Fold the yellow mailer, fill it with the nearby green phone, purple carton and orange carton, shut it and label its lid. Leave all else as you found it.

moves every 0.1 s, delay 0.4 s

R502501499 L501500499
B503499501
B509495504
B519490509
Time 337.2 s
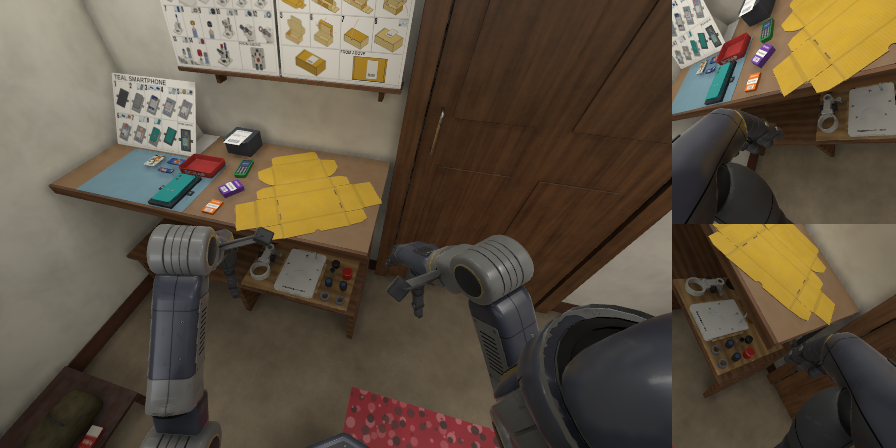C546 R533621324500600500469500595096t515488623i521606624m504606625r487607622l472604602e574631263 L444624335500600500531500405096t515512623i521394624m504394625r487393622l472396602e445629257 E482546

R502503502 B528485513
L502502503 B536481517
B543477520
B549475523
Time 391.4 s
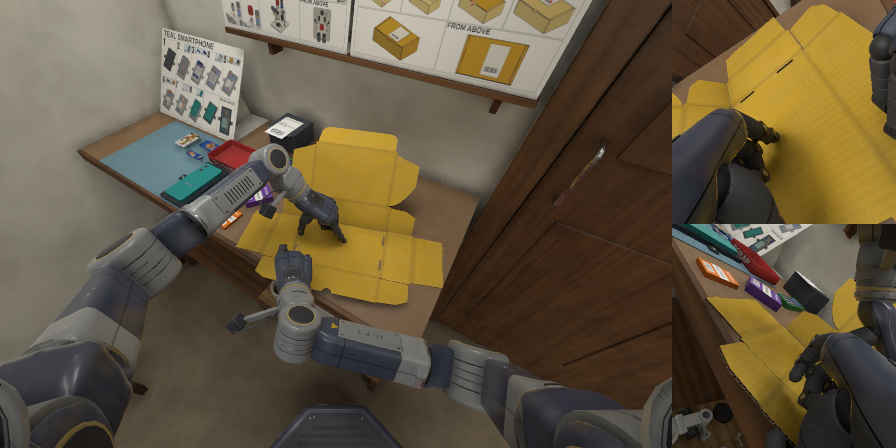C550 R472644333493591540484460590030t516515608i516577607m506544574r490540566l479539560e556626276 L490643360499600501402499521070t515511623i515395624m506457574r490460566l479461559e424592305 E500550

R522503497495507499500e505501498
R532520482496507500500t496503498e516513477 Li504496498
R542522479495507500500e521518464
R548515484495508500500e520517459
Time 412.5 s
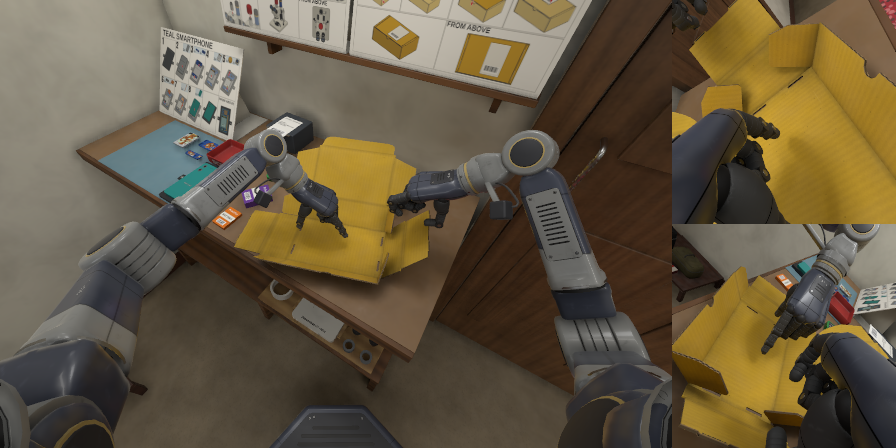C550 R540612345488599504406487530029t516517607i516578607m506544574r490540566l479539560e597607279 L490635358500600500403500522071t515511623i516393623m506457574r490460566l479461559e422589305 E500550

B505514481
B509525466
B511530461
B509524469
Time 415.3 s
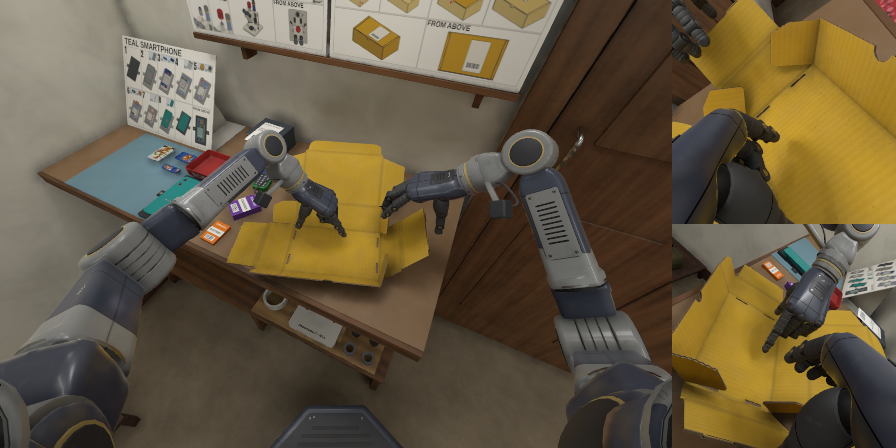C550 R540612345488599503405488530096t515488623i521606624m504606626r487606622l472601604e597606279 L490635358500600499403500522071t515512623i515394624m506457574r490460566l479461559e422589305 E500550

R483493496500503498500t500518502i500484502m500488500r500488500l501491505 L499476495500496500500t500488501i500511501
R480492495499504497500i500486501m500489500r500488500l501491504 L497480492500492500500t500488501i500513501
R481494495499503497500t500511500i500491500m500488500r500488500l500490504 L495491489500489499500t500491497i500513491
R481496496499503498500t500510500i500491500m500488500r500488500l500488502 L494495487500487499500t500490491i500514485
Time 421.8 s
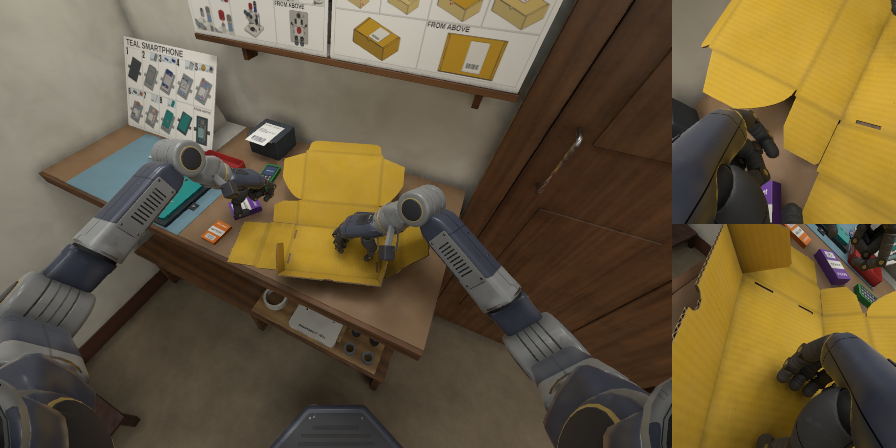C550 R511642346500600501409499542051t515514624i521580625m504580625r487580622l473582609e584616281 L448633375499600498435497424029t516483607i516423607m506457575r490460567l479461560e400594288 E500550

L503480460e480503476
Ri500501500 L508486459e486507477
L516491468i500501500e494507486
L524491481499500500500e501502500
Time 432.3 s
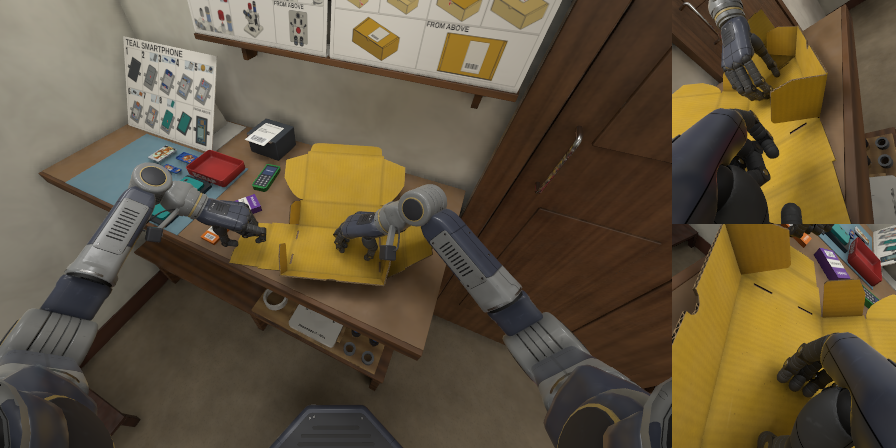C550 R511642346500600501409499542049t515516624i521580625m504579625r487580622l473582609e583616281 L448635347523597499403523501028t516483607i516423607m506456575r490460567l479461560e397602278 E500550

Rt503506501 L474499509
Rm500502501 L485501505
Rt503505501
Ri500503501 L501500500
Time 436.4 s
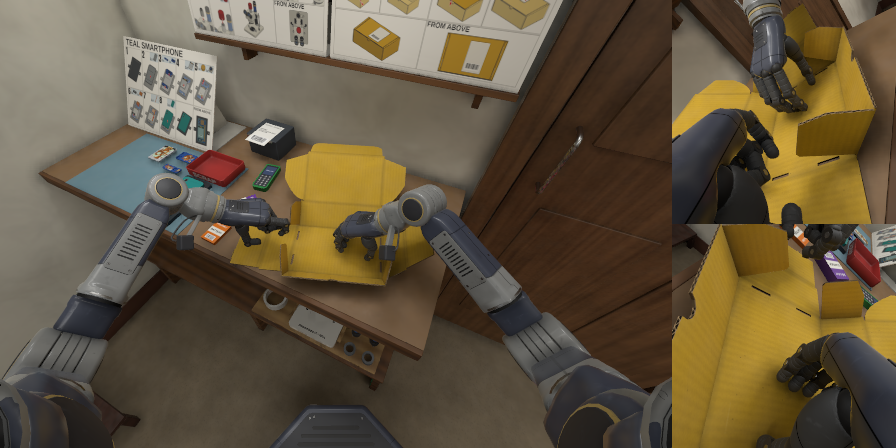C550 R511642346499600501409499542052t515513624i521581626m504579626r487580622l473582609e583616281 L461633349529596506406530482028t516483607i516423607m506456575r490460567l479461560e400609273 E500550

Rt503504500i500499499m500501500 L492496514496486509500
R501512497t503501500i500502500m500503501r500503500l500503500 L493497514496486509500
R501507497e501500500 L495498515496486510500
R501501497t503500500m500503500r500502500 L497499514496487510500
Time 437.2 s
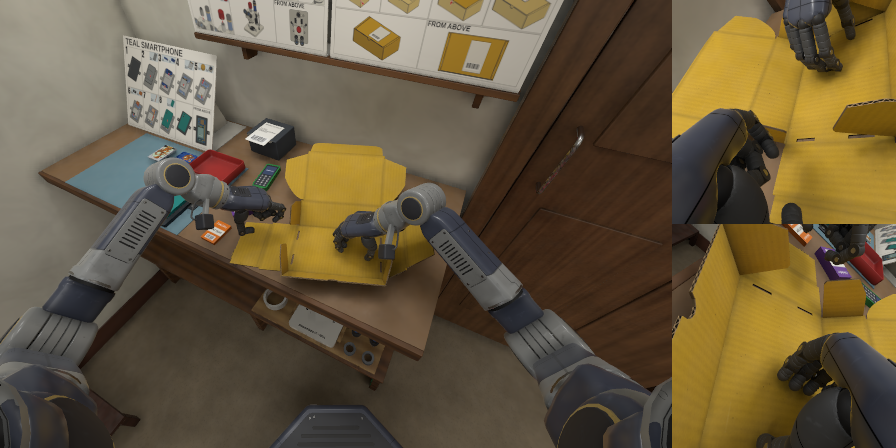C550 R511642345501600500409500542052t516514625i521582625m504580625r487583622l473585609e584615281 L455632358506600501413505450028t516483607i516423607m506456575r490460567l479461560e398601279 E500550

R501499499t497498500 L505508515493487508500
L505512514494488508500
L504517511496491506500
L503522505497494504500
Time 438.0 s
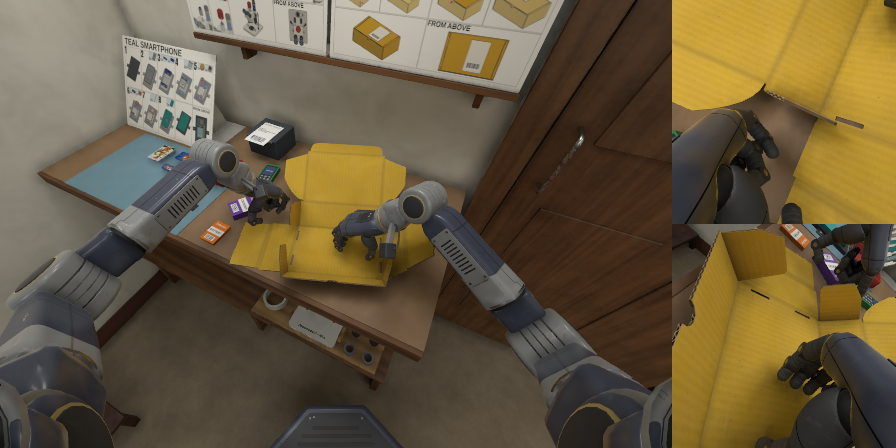C550 R511640345500600500409500542056t515511625i521582625m504582625r487583622l473585609e584615281 L455641369486597482438477425028t516483607i516423607m506456575r490460567l479461560e405592293 E500550

L500502487
L500502488
L500502488i500500501
L500502488
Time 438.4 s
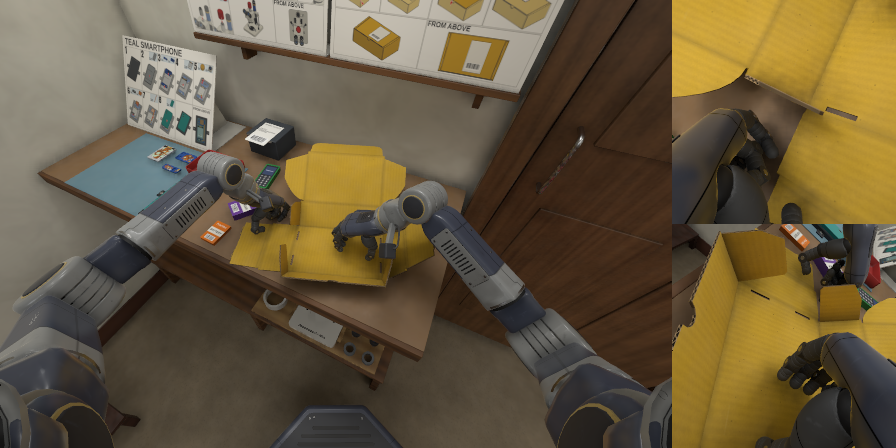C550 R511640345500600500409500542056t515511625i521582625m504582625r487583622l473585609e584615281 L455646367486597483438478425029t516483607i516423607m506456575r490460567l479461560e405595291 E500550

L500502487
L500502489
L500502493
L498496498
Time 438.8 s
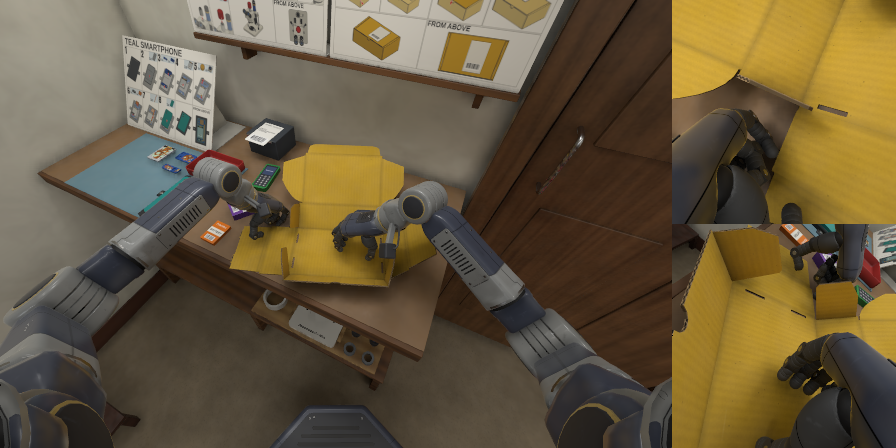C550 R511640345500600500409500542056t515511625i521582625m504582625r487583622l473585609e584615281 L455646363486598483438478424029t516483607i516422607m506456575r490460567l479461560e402596288 E500550

L495483501i500501501
L495477503
L498486501
Li500500499
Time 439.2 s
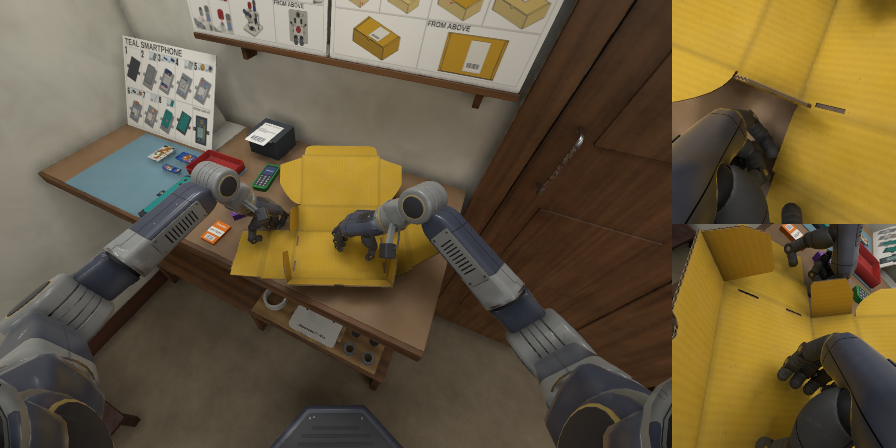C550 R511640345500600500409500542056t515511625i521582625m504582625r487583622l473585609e584615281 L454645361486597483438478425029t516483607i516422608m506456575r490460567l479461560e401597287 E500550

hold
hold
hold
hold
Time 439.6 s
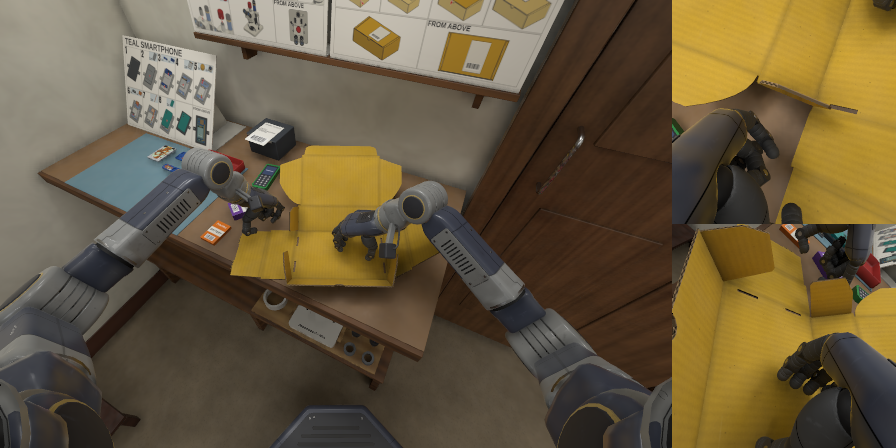C550 R511640345500600500409500542056t515511625i521582625m504582625r487583622l473585609e584615281 L453639362486597482438477425028t516483607i516423608m506456575r490460567l479461560e401594288 E500550

L501499498
R501499499
L501499498
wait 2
R503500497500497500500 L497499488504506495500e491506486
R506500497500494500500 L492498477507511490500
R507500496500494500500 L490497473508512489500
R506501496500494500500 L490497473508513489500
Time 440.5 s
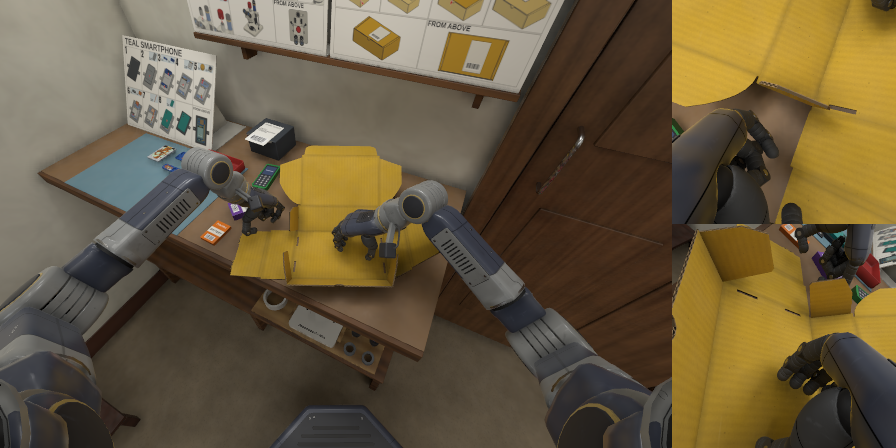C550 R511640345500600500409500542056t515511625i521582625m504582625r487583622l473585609e584614281 L453639362486597482438477425028t516483607i516423607m506456575r490460567l479461560e401594288 E500550

R504507498 L491498474508513489500
R502512500 L491498474508512489500
R501513499 L490497474507513488500
R502514498 L489498473508513488500
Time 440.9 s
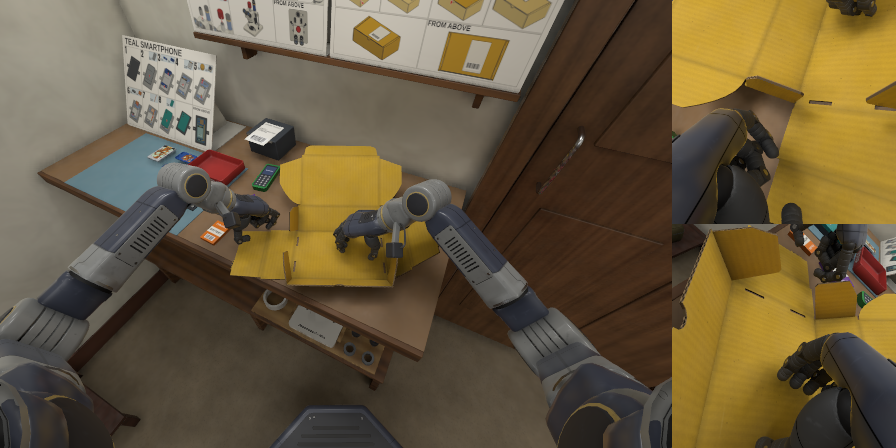C550 R513640344500600500406500534056t515511625i521582625m504582625r487583622l473585609e586614281 L450638353497600494425494434028t516483607i516423607m506456575r490460567l479461560e394602271 E500550

Rt500501500 L489500474508512489500e505513473
R502515499 L490503476507512489500
R502515499499499500500 L492514480506512488500
Ri500501500 L494523485505510487500
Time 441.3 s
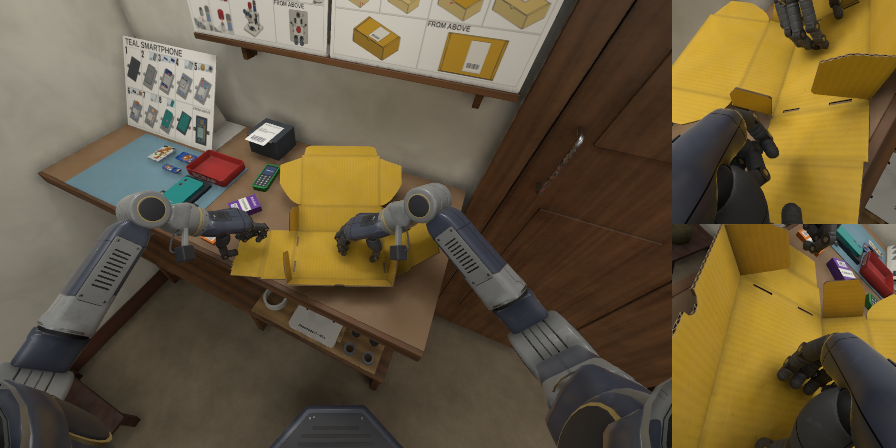C550 R513642345500600501405500533057t515510624i521582625m504582625r487583622l473585609e585615281 L445637343515599506414516451028t516483607i516423607m506456575r490460567l479461560e396611255 E500550

Rt500502500 L498526492502506492500
Rm500500501 L503524499500503497500
Rt500503501 L510515505
Ri500501501 L513504508
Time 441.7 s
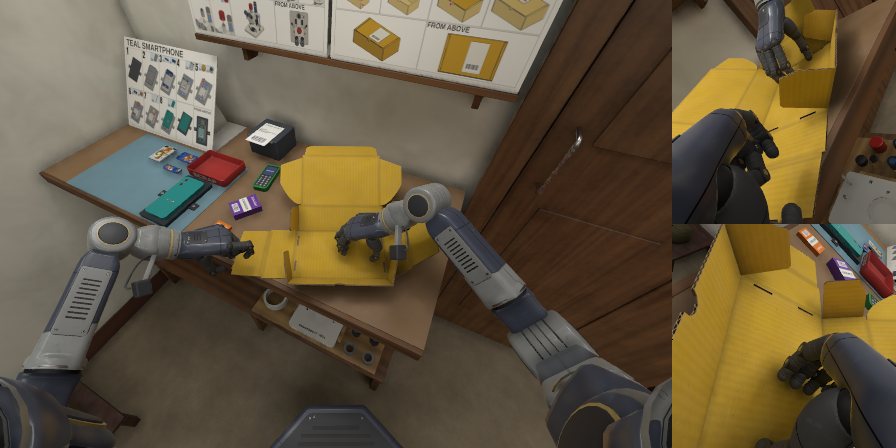C550 R513643345500600501405500532057t515510624i521582625m504582625r487583622l473585609e585615282 L442641333535593513412537469028t516483607i516423607m506456575r490460567l479461560e401618246 E500550

Rm500501501 L509494506e495496507
Rt500504501 L505489503e493494505
Rt500504500 L504489502500501501500
L505491505500502502500
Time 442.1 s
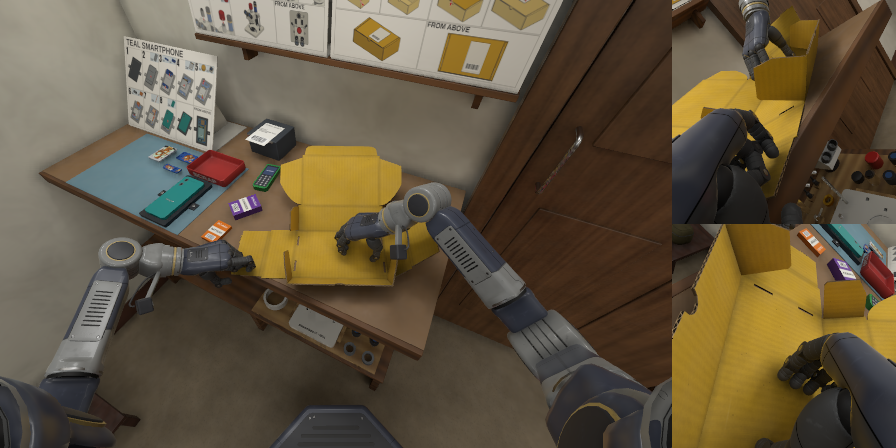C550 R513642345500600501405500532057t515510624i521582625m504582625r487583622l473585609e585615282 L444649333541590512414543474028t516483607i516423607m506456575r490460567l479461560e404620248 E500550

L507492508499504504500
L508494511498506506500
Rt499504500i500501500 L509495515498507507500
L510495517499508507500
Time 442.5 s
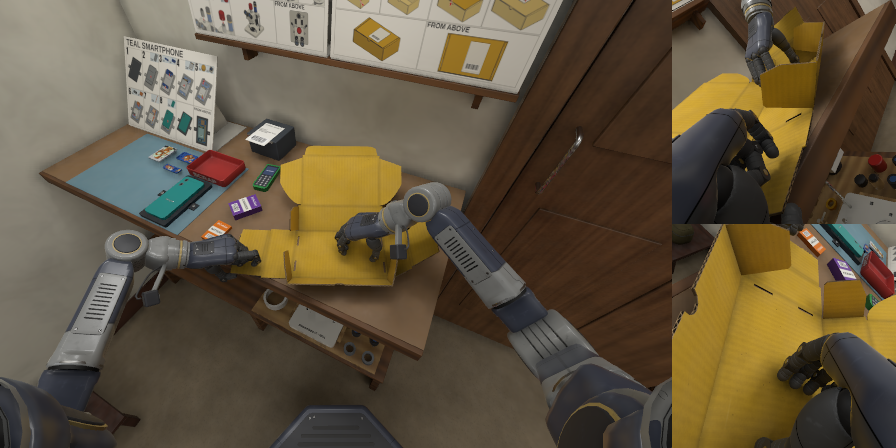C550 R513642345500600501405500532057t515511625i521582626m504582625r487583622l473585609e585615282 L446645335540591512413542474029t516483607i516423607m506456575r490460567l479461560e401617251 E500550

L507496511
Rt499505500m499501501
Ri500502500 L502500500500500500500
Lt499500500
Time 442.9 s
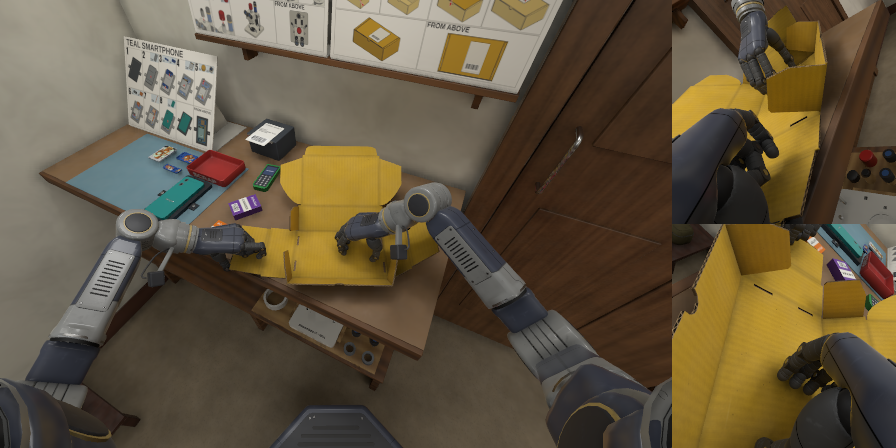C550 R513642345500600501405499532057t515510624i521582625m504582625r487583622l473585609e585615282 L449642341532594506407533482029t516483607i516423607m506456575r490460567l479461560e398611263 E500550

L503499502
L509491508500503502500
Rt499506501 L517481514500506504500
L527472514499506505500e499477534
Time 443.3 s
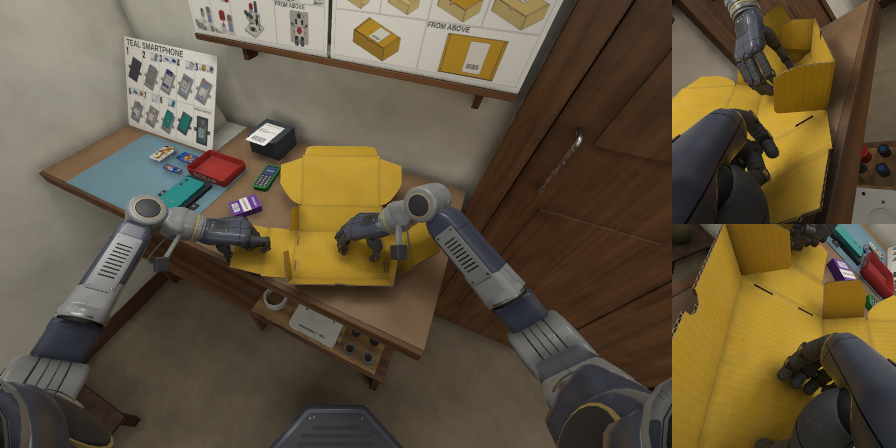C550 R513643345500600501405499532057t515510624i521582625m504582625r487583622l473585609e585615282 L450641342530595505406531485029t516484607i516423607m506456575r490460567l479461560e397610265 E500550

L532467511499504504500e500477532
L532473505500503503500
L528481501500501502500
Rt499506500i500501501 L526486500
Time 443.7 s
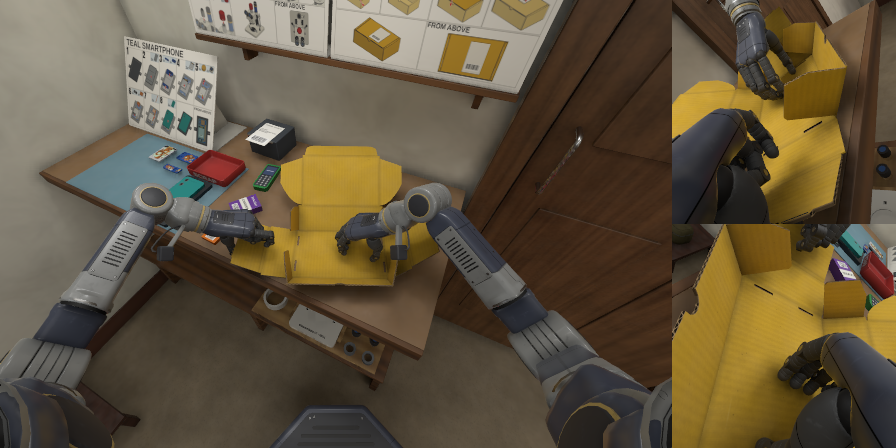C550 R513642345500600501405500532057t515511624i521582625m504582625r487583622l473585609e586615282 L455635346527596503404527490029t516484607i516423607m506456575r490460567l479461560e397604275 E500550

Rm500500501 L528488500500500501500t500499500
L537492500500500502500e509493516
L545498500500500502500e514494519
Rt499506499 L544507499e517500516
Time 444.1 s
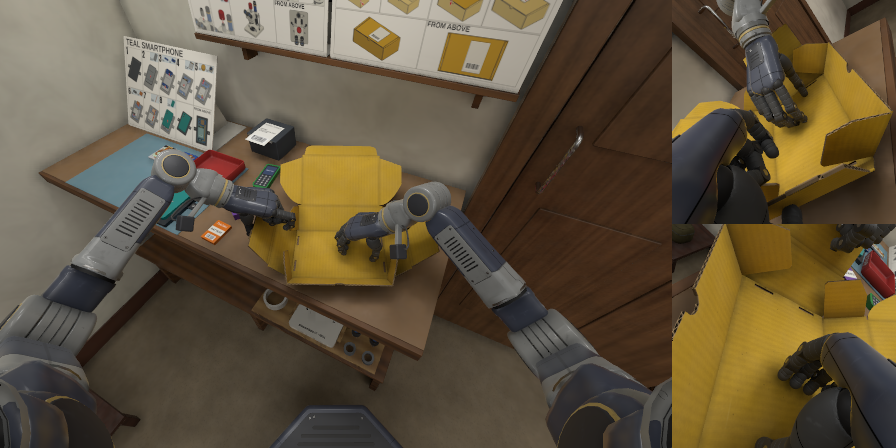C550 R513642345500600500405500532056t515511625i521582625m504583625r487583622l473585609e585614282 L467624348523597502403523493029t516484607i516423607m506456575r490460567l479461560e399598283 E500550

L534512499r500501499e514504510
Ri501501500 L501504500t500498499
L469495501t500497499
L452492501500499501500t500497499
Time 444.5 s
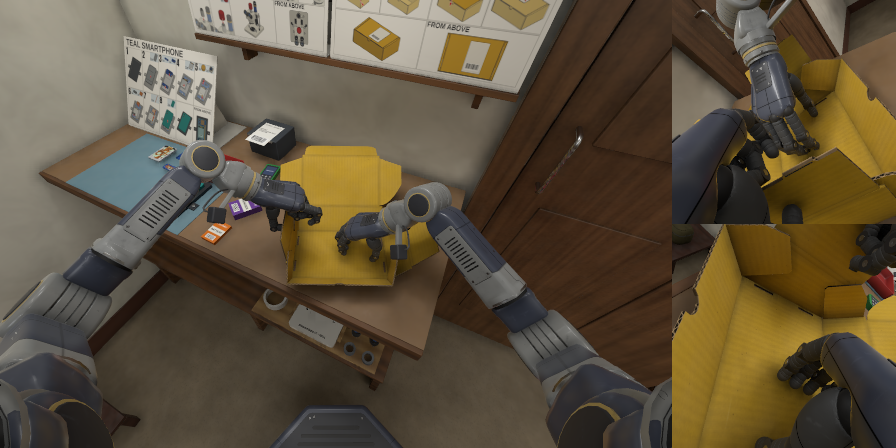C550 R513642345500600501405500532056t515511625i521582626m504583626r487583622l473585609e585615282 L484622348520598502402520493030t516485607i516423607m506456575r490459567l479461560e404596291 E500550

L450491501500499503500e480492486
L457481501499500505500e482482493
Ri500501499 L466474501499500506500t500501500e486478500
Rt499507500 L482481500499500504500
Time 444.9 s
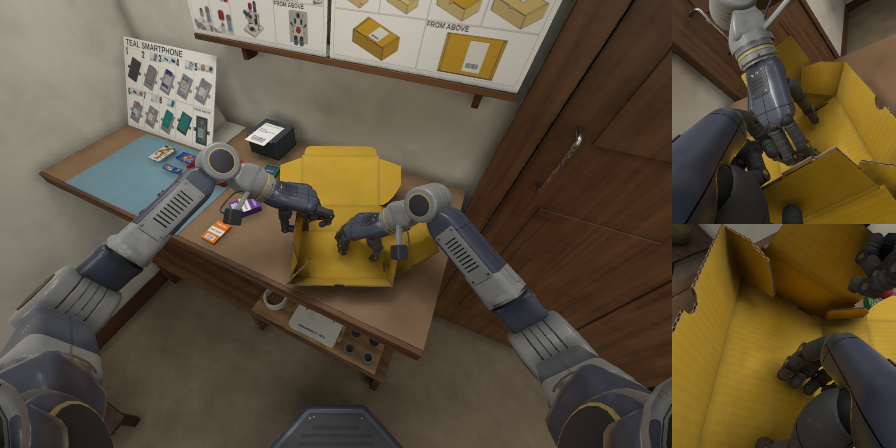C550 R513642345499600501405499532057t515511624i521583626m504583625r487583622l473585609e585615281 L479621348520598502402520493029t516483607i516423607m506456575r490460566l479461560e401596287 E500550

L494494500
Rt499507501
Ri500499501
hold
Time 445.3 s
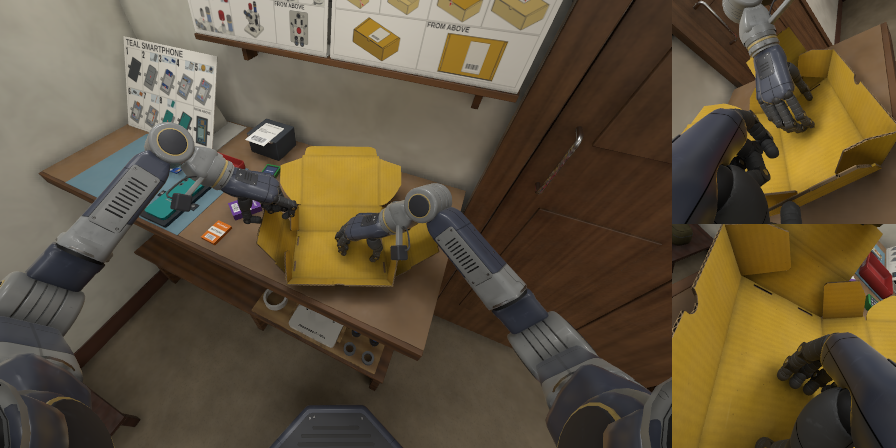C550 R513642345499600501405499532057t515511624i521583625m504583625r487583622l473585609e585615281 L462613348513599502401513493028t516482606i516423607m506456575r490460566l479461560e394589286 E500550

hold
Rt499508500m500500501 L502501501
hold
L501501501
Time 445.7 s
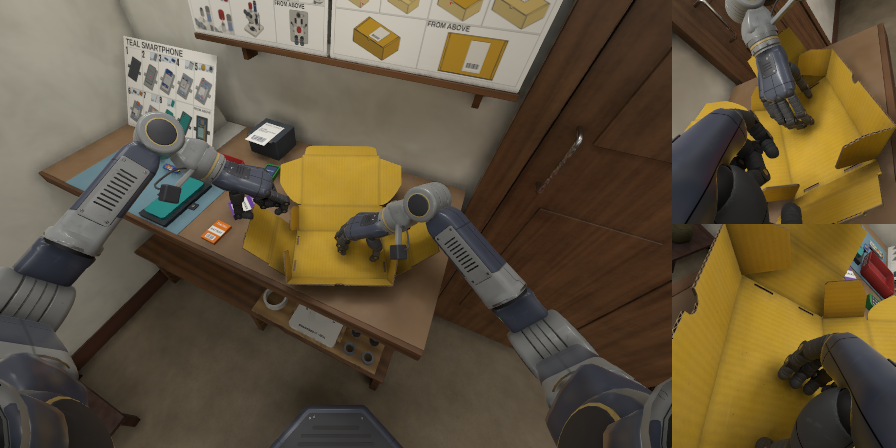C550 R513642345500600501405500532057t515511625i521583625m504582625r487583622l473585609e585615282 L461612348512599501401512493028t516483607i516423607m506456575r490460566l479461560e395588286 E500550

hold
hold
Ri500499500
Lt501504505i500493504m500499505r500500501
Ri499498500 Lt502518512i500476507m498490522r499498515l500501505
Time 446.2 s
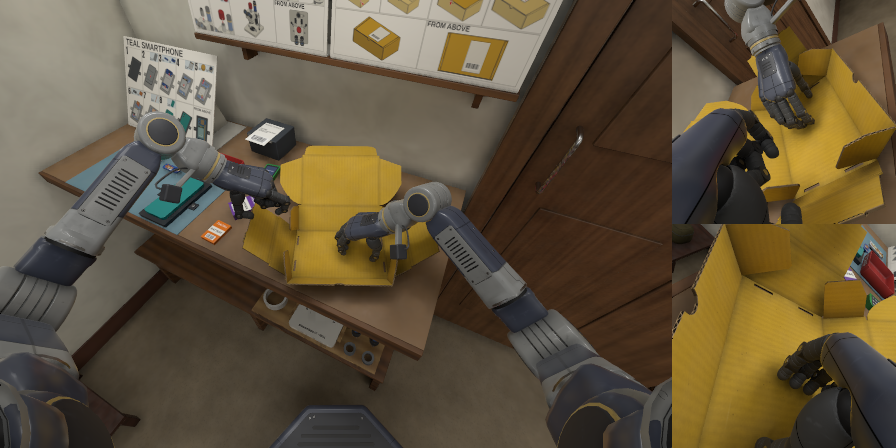C550 R513642345500600501405500532057t515511625i521583626m504582625r487583622l473585609e585615282 L462612349512599501401512493028t516483607i516423607m506456575r490460566l479461560e395588286 E500550

Rt499508499 Lt501533511i503459503m497455539r497476541l499493529
Lt499543498i505460496m497423529r496434545l495460544
Lt496536489m497426509r497420524l489422524
Li503487494m502456493r500438500l491427498
Rt499509500 Lt499507493m502484493r501469489l495454479
Lt501502497i500497499r501486493l500484486
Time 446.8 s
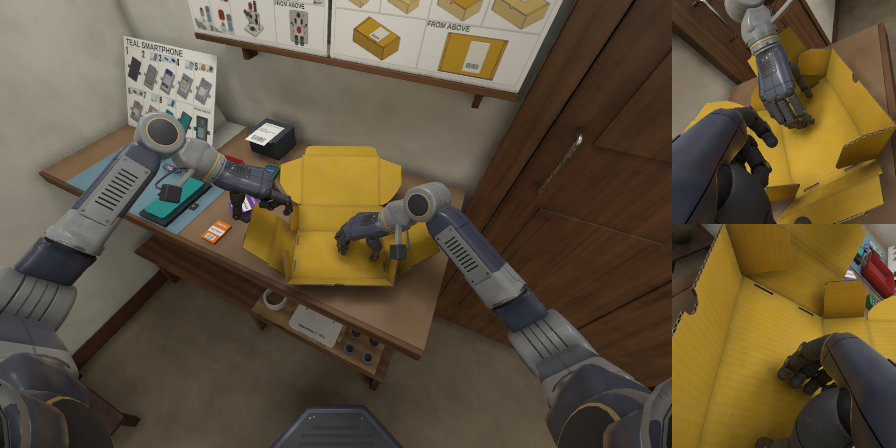C550 R513642345500600501405500532057t515511625i521583625m504582625r487583622l473585609e585615282 L462612349512599501401512493064t518500618i516398615m504444600r489458585l479462570e395588286 E500550

L501501500500499500500t501500499r501495498l501495494
Ri500497500 L501501498500493500500t500496503i500503502m500501501
L501501496500486501500t500498501i500502502m500501502r500501501
L501501496500483501500t500495503i500503502m500502501
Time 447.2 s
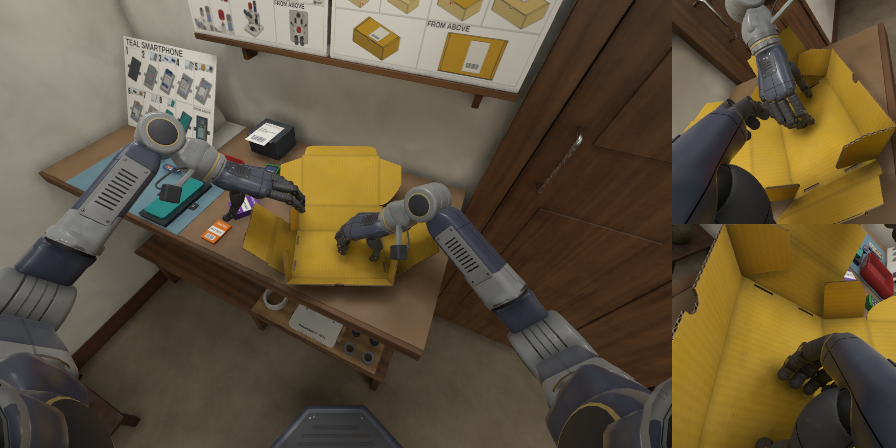C550 R513642345499600501405499532057t515511624i521583625m504582625r487583622l473585609e585615281 L461612349512599501401512493096t514536607i521370607m504371608r487374607l468379588e395588286 E500550

Rt499510500 L501501496499482500500t500501499i500499499m500499500
L502501497499482500500t500496503i500502501m500501500e493503487
L504501497500483501500t500492505i500504502m500503501
L504501497500483501500t500490507i500506504
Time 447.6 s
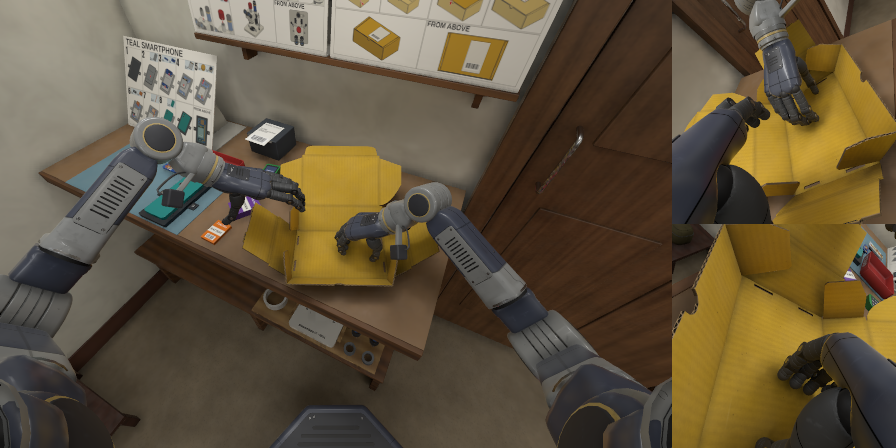C550 R513642345500600501405499532057t515511624i521583625m504582625r487583622l473585609e585615281 L461612347511599503403512479096t515534608i521372608m504371609r488371606l469377585e392591281 E500550

L504501498499483501500t500505497i500498499m500499500
L505501499499483501500
L506501499500483501500
Rt499511500 L507501499500483500500e499499499
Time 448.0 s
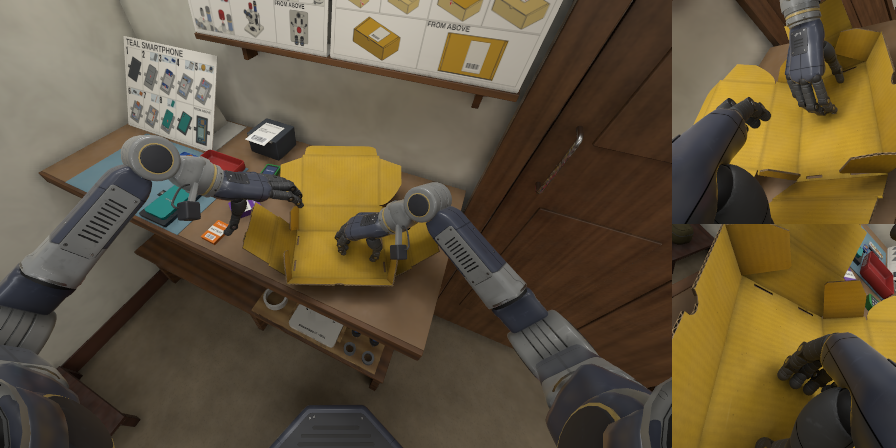C550 R513642345500600501405499532057t515511624i521583625m504582625r487583622l473585609e585615282 L462612346510599505412511453096t515528612i521375610m504373610r487371606l469377585e390592276 E500550

Ri499496500 L507501500500483500500
L508501501499483501500
L509501501499483501500
L508501502500483501500
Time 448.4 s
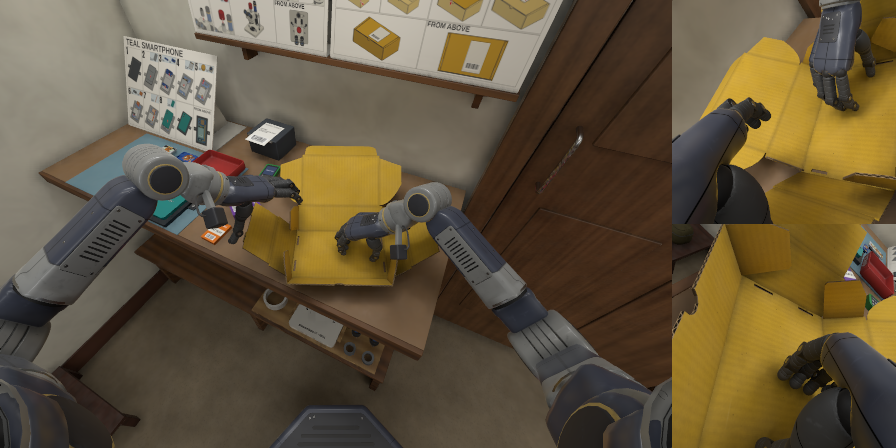C550 R513642345500600501405500532057t515511624i521583625m504582625r487583622l473585609e585615282 L464613345507600506428510431096t515534608i521372609m504372610r487371606l469377585e389592275 E500550

Rt499511499 L509501503500483500500
L509503505499482500500
Ri500497499 L510505507499482501500e512498517
L511509509500483501500e514500517
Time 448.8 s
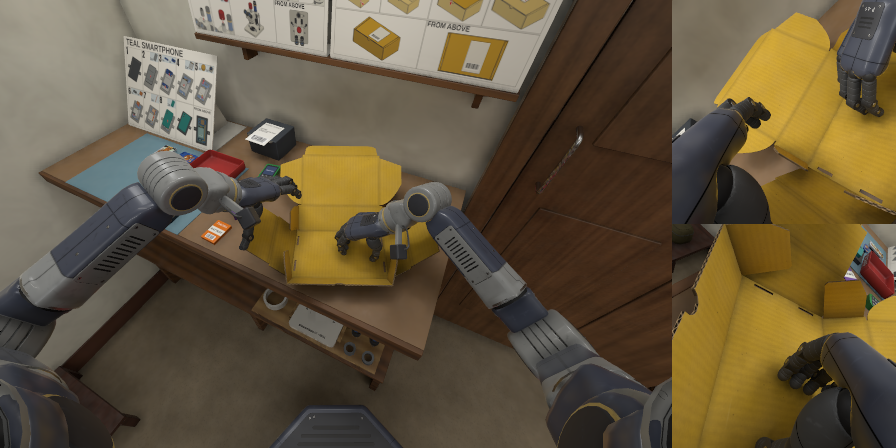C550 R513642345500600501405500532056t515511625i521582625m504583625r487583622l473585609e585615282 L467613346505600507449509415096t515535608i521372608m504371610r487371606l469377585e391592279 E500550

L512514512501483500500e518505516
Ri501501501m500499501 L513520516500483500500
Ri501503501 L513521517500484500500
Rm500498501 L508514510501490501500
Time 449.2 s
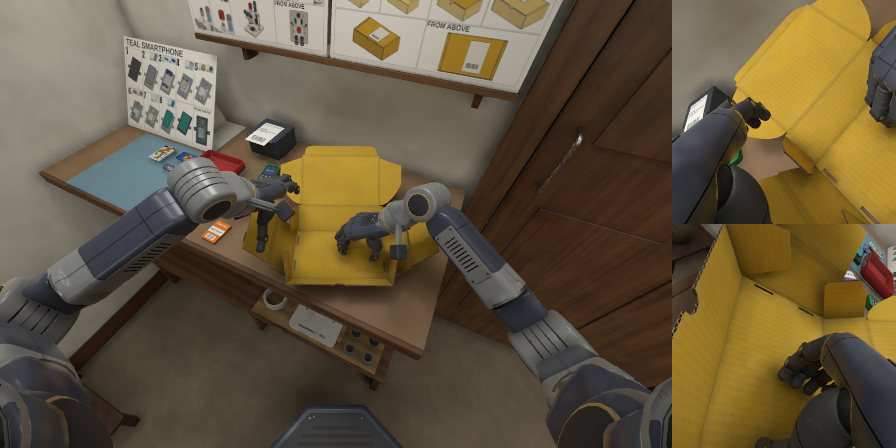C550 R513643345500600501405500532055t515511624i520580625m504583625r487583622l473585609e585615281 L470614348502600508474508404096t515535608i521372608m504371610r487371606l469377585e397592287 E500550

L503505503
Ri500503500 L500500500500500500500
Ri500504500 L501500500
hold
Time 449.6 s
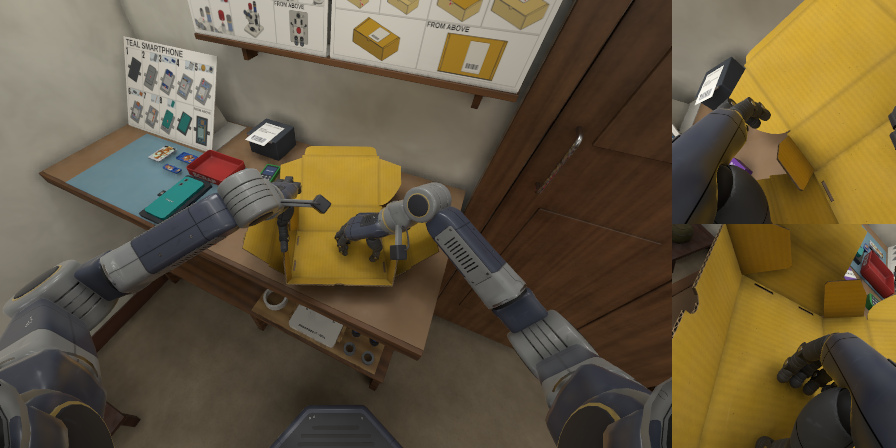C550 R513642345500600501405500532055t515512624i521580625m504583625r487583622l473585609e585615281 L475622354500600508498508400096t515535608i521372608m504371610r487371606l469377585e406595293 E500550

Ri500504501m500497501
Rt498510500
L500504501498500500500
Ri500504500m500497501 L500511503493500500500
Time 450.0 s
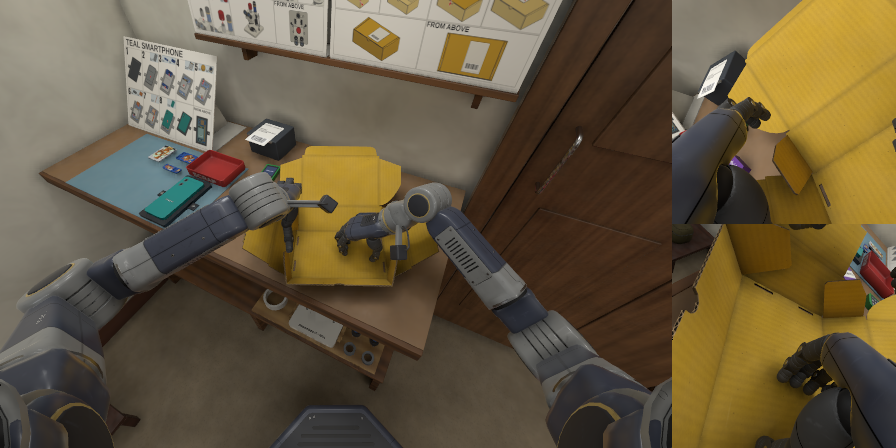C550 R513642345500600501405500532056t515512624i521582625m504583625r487583622l473585609e585615281 L475622355500600509499509400096t515535608i521372608m504371610r487371606l469377585e406595293 E500550

L501516501491500500500
L501516495491500500500
Rt498509500 L501512487494500500500
Ri500501500m500497501 L502504480499500500500e494504493
L503501476502500501500m500501501e493503492
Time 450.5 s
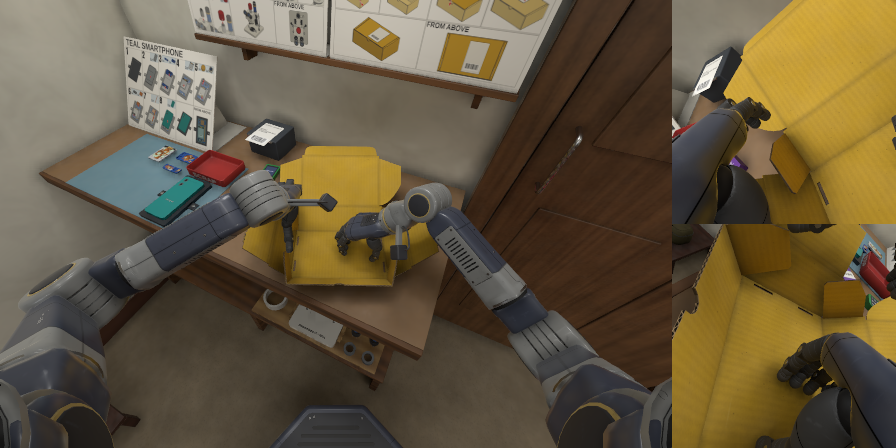C550 R513642345500600501405499532055t515512624i521582626m504583626r487583622l473585609e585615281 L475625355500600502499502400096t515535608i521372608m504371610r487371606l469377585e407595294 E500550

Ri500499500 L503502476500500501500
Rt498510499 L503503478497500500500m500503502
L503505480495500500500m500504502
Rm500497500 L502507483494500500500m500504503
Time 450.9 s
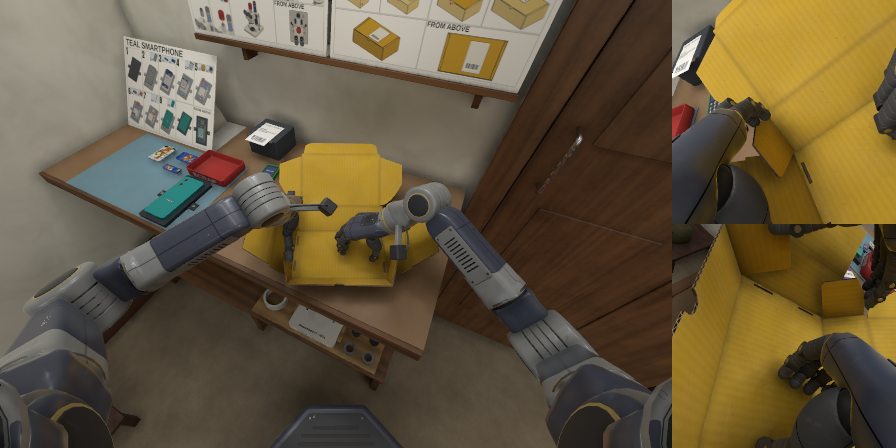C550 R513642345500600501405500532057t515511625i521584626m504582625r487583622l473585609e585615282 L475629348500600497499497400096t515535608i521372608m504369608r487371606l469377585e406597291 E500550

Ri500498500 L502508487m500505503
Rt499510499 L501510492499500501500m500506504
L502513496504499501500m500506504
Ri500497500 L502514498508498500500e496508488
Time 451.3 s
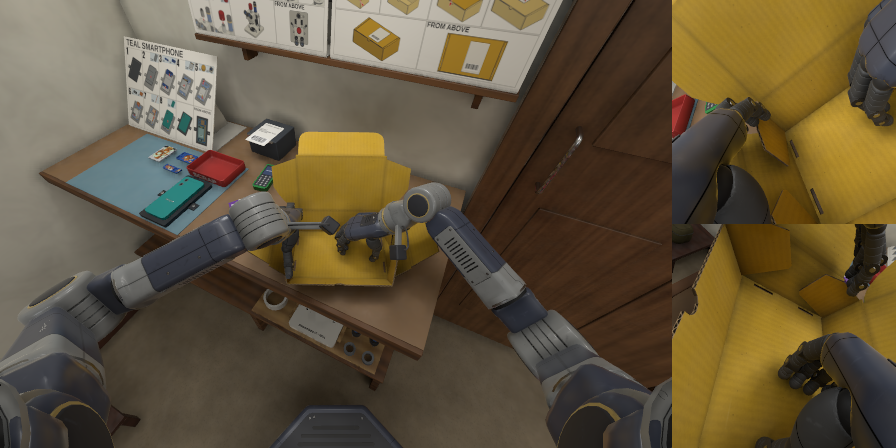C550 R513642345500600501405500532057t515511624i521584626m504582625r487583622l473585609e585615282 L476629339500600495499495400096t515535608i521372608m504369608r487371606l469377585e405600289 E500550

L502515499509498500500m500507505e495508487
Ri500496500 L505514500508494500500m500508505
L510513502506487500500m500509505
Ri500495500 L512511503504485501500
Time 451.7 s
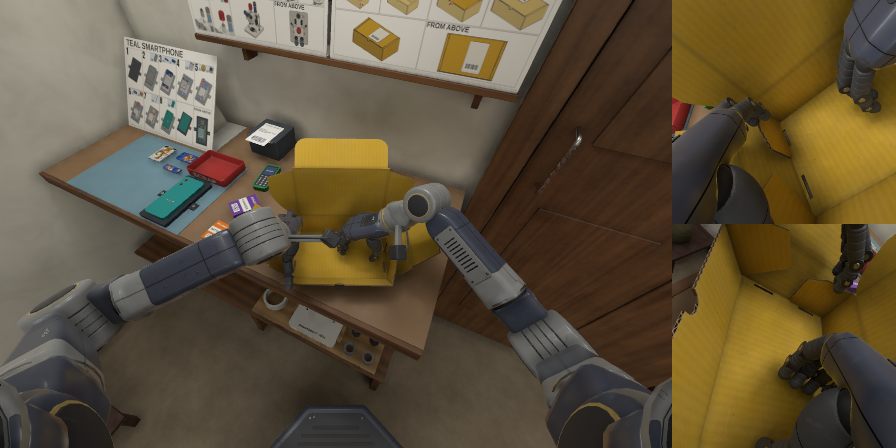C550 R513642345500600501405499532057t515511624i521584625m504582625r487583622l473585609e585615282 L476632336500600502500502400096t515535608i521372608m504369608r487371606l469377585e404602286 E500550

L510511504502487501500m499510505
L508512507502489501500t507498502m499509504
Rt500510500i501494500 L508513508503489501500t512498503
Rm501498501 L510515510505486501500t513498503i500501500m499504502r500506504l502504505
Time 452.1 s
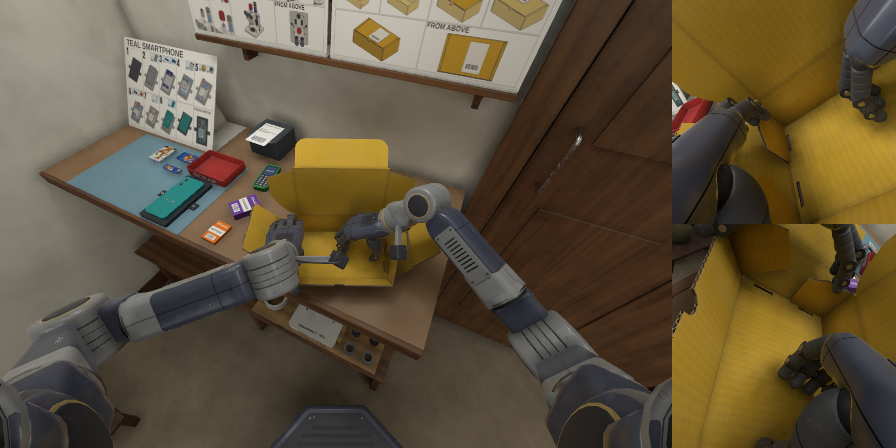C550 R513643346500600501405499532057t514511624i521584625m504582625r487583622l473585609e585615282 L479635337498599516512516402096t510536606i521372608m505369609r487371606l469377585e410607287 E500550

L512517514507482502500t514496505i500502501e528507510
L512518515508484502500t517496506m499502501r500499499l500499499
Rt503511500m501501501 Lt519497506r500501501l500501502
R499502497 L503508508505495501500t519496506i500501501r500496497l499497497
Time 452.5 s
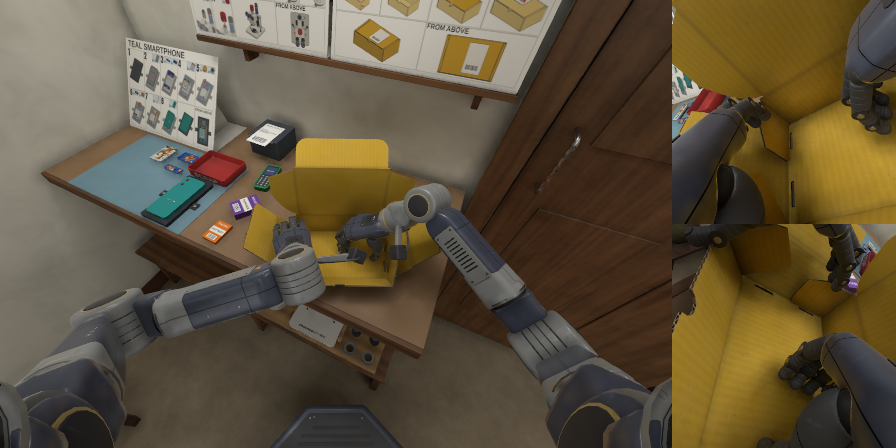C550 R514643346500600501405499533056t514511624i521583625m504581625r487583622l473585609e585615283 L482635338495598518526518405096t500535605i521372608m504372610r487371607l469377585e419610291 E500550

R499479496t504510500i501499500m500503501 Lt516495506i500501501
R501456496500500501500t503501501e506482517 Lt506501500i500498499m500498499
R506444496501501502500t500493500i500503500m500502499e509478519 Lt504503499
R513447497502502504500t499491500m500501499e510482512 L501500497t504504498
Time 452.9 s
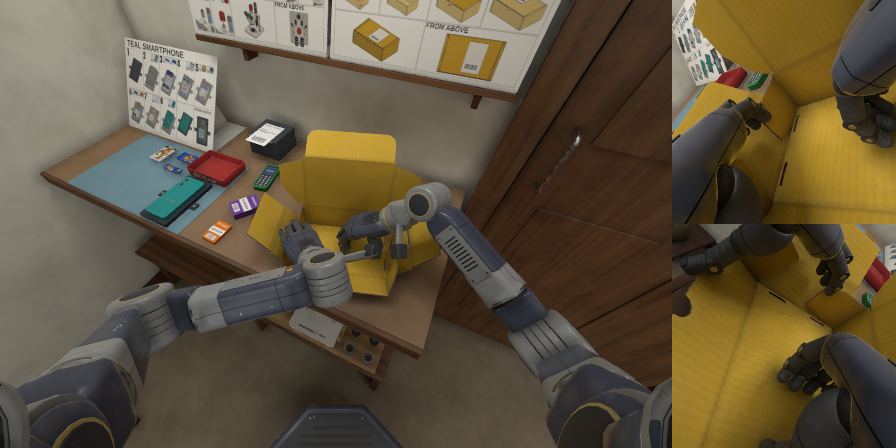C550 R514642346500600501406500533052t512513624i521580625m504579625r487583622l473585609e585614282 L484639340490597521539523411096t504534607i521374609m504373611r487374609l470379588e425611292 E500550

R522455499503502506500i499503500
R533467499505502507500 Lt501502499
R545480497507502508500
R552489494508501508500
